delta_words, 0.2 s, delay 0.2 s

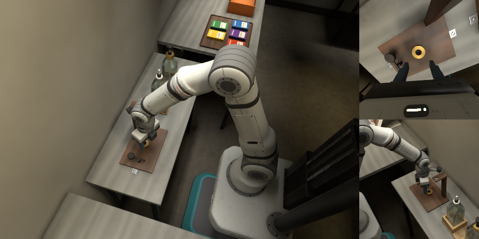R -95 876 466, 0 100 0, 63 0 78, 55. Camera 948, 4 83 55, 100 -5 0

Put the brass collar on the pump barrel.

R left 9 down 22 away 7
